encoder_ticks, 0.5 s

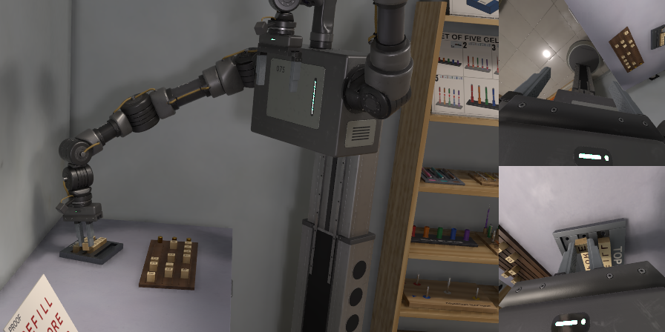R joints 58 37 -86 39 -66 3 54, 519 -453 808, -9 13 -99, 59 -79 -16, 21. L joints 153 20 -100 130 -54 52 -147, 299 105 1378, 0 0 -100, 0 -100 0, 110. Torso joints 888. Camera 1383 1297 1562, -63 -74 -24, -77 63 8
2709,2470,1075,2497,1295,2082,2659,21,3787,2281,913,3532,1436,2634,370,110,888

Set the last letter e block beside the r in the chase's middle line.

2690,2465,1072,2478,1323,2081,2646,0,3787,2280,913,3532,1436,2634,370,110,888
